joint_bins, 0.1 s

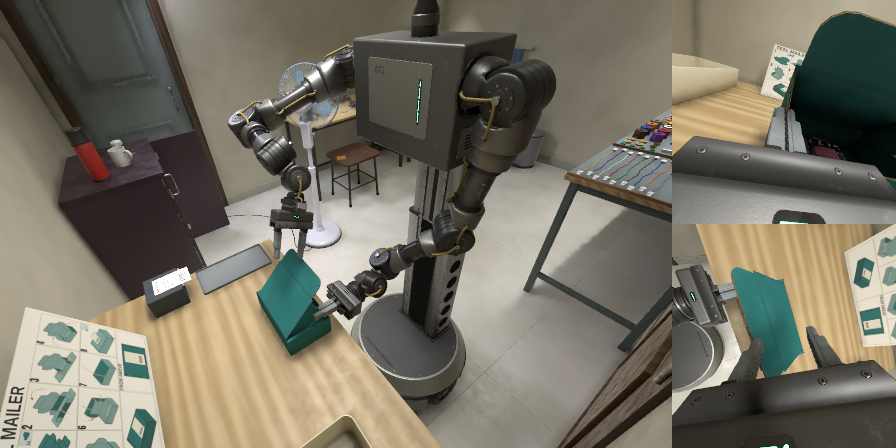R joints 69 21 -92 114 -62 -47 77, 488 -30 1029, 43 34 -84, 90 -7 44, 61. L joints -1 -7 -40 56 51 33 22, 491 92 891, 99 5 13, 4 -100 4, 2. Torso joints 929. Base. Camera 690 583 1584, -41 -69 -60, -83 56 -8

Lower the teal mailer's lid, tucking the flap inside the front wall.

125 127 127 126 130 126 125 141 128 128 128 128 128 128 128 0 128 128 128 128
